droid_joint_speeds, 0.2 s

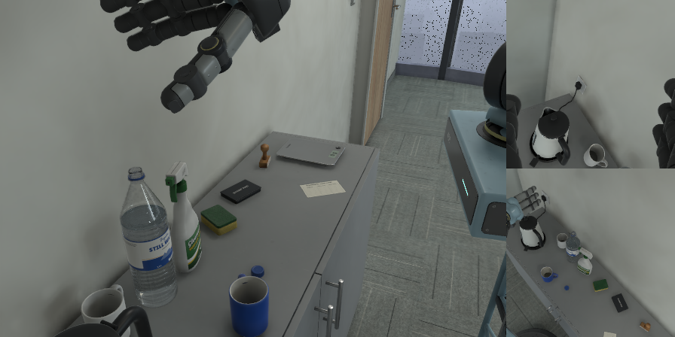R joints -43 -2 -7 133 1 -15 72, 589 380 598, 73 53 -43, 66 -71 26, 152, tips 0 -92 176, 30 90 178, 0 90 178, -30 90 178. Torso joints 661. Camera 352 817 706, 24 -85 -48, -97 -26 -3

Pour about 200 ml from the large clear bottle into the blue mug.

[0.00, 0.00, 0.00, 0.00, 0.01, 0.00, -0.01, 0.00, 0.000, 0.000, 0.000, 0.000, 0.000, 0.000, 0.000, 0.000, 0.000, 0.000, 0.000, 0.000, 0.000]
